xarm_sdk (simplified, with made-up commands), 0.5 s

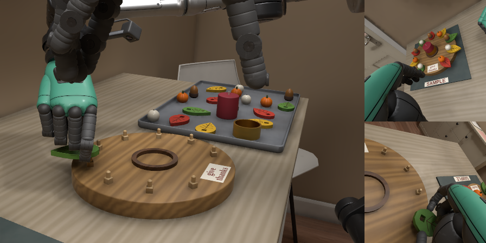R 582 17 42, 0 0 -100, -37 93 0, 23, tips 17 20 107, 17 72 108, 6 45 63, -10 43 56, -22 41 51. L 440 269 232, 0 0 -100, -100 0 0, 96, tips 15 12 123, 21 -106 124, 4 -106 125, -13 -107 122, -28 -104 102. Base. Camera 416 530 282, 4 -95 -32, -100 -7 6
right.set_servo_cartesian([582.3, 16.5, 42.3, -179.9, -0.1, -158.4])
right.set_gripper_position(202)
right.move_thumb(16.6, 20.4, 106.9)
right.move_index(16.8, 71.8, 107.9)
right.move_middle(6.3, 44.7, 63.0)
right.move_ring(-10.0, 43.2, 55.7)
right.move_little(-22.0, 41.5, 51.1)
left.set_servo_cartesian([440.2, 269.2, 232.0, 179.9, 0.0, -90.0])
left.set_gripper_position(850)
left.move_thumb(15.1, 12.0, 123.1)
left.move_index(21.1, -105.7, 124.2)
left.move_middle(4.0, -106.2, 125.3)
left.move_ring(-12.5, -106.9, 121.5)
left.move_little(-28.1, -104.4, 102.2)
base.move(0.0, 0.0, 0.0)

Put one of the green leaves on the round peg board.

right.set_servo_cartesian([581.6, 17.2, 31.1, -180.0, -0.2, -158.4])
right.set_gripper_position(68)
right.move_thumb(17.2, 31.7, 103.6)
right.move_index(18.8, 59.8, 103.4)
right.move_middle(6.3, 44.7, 62.9)
right.move_ring(-10.3, 42.6, 55.9)
right.move_little(-21.2, 40.6, 51.8)
left.set_servo_cartesian([440.1, 269.3, 232.0, 180.0, 0.0, -90.0])
